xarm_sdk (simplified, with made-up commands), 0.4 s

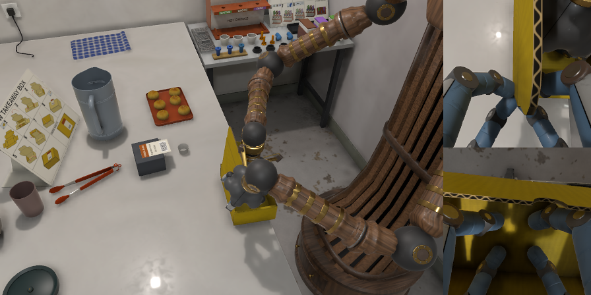R 613 -25 770, 4 -1 -100, 67 74 2, 50, tips 0 -35 176, 33 -1 176, -1 34 177, -35 0 177. L 682 86 910, 3 -52 -86, -75 -57 32, 13, tips 0 19 171, 13 -2 169, -2 -14 169, -9 0 166. Base. Camera 919 797 1836, -18 -70 -69, -97 25 0
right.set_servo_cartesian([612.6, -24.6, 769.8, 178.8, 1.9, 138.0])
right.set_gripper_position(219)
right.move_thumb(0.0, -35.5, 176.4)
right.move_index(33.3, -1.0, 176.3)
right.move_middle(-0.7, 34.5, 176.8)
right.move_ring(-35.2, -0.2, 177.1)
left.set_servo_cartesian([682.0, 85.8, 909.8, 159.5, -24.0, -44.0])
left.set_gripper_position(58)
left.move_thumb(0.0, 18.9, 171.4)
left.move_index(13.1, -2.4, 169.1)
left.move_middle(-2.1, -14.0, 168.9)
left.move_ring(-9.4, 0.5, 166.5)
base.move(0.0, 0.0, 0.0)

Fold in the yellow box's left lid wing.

right.set_servo_cartesian([613.0, -24.1, 761.0, 177.8, 2.1, 138.0])
right.set_gripper_position(244)
right.move_thumb(0.0, -37.6, 178.2)
right.move_index(38.1, 0.0, 178.2)
right.move_middle(-0.4, 38.0, 177.7)
right.move_ring(-37.1, -0.3, 178.1)
left.set_servo_cartesian([684.3, 81.9, 912.2, 159.2, -24.2, -44.0])
left.set_gripper_position(0)
left.move_thumb(0.0, 10.4, 165.1)
left.move_index(-0.5, 0.0, 159.4)
left.move_middle(0.5, -0.9, 160.5)
left.move_ring(-1.2, 0.0, 160.8)
